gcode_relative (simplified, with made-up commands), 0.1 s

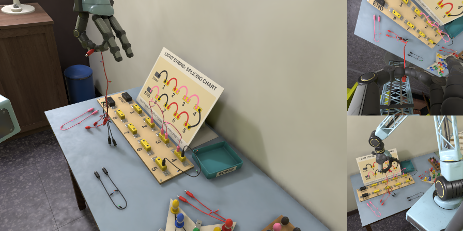R 534 31 395, -15 -12 -98, 11 -99 11, 0, tips 0 -11 158, 30 107 170, 0 6 160, -30 108 170. Base. Camera -15 -559 751, 70 36 -61, 52 -85 9

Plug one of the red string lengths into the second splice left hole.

G91 G1 X0.0 Y0.0 Z0.0 A0.0 B0.0 C0.0 S0.1
M100 (middle) 0.0 -1.0 0.0
